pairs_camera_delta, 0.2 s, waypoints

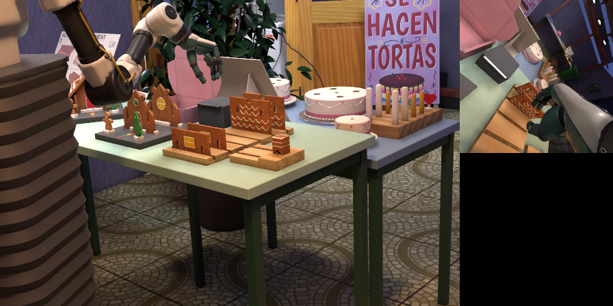R -62 -224 1967, 32 94 9, 70 -30 65, 32, tips 15 23 124, 23 70 126, 6 70 125, -9 40 66, -21 39 59. Base. Camera 536, -7 -96 -29

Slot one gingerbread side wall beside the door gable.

position x=-1 y=+0 z=+0 rotation rx=-0.1 ry=+0.0 rz=-0.1 grip=+1 thumb thumb_x=+0 thumb_y=+0 thumb_z=+0 index index_x=+0 index_y=+0 index_z=+0 middle middle_x=+0 middle_y=+0 middle_z=+0 ring ring_x=+0 ring_y=+0 ring_z=+0 little little_x=+0 little_y=+0 little_z=+0 | base forward=-1 left=-9 turn_left=+0.0
